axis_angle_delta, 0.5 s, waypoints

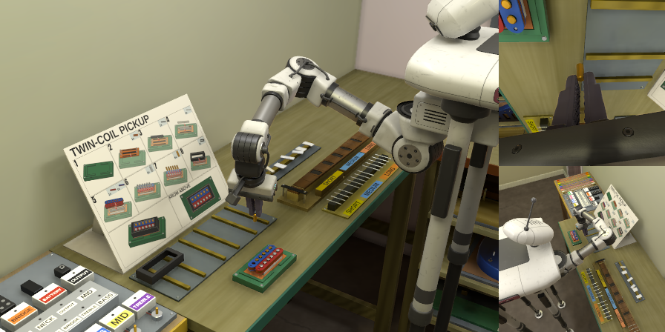R 531 303 102, 9 -34 -94, 96 26 0, 7. Base. Camera -175 1440 910, 48 -75 -45, -83 -55 3

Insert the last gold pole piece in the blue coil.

position: -6.4 9.5 -0.7; rotation: 0.02 0.00 -1.00 12.2; gripper: 0.0
base: 0.0 0.0 0.0
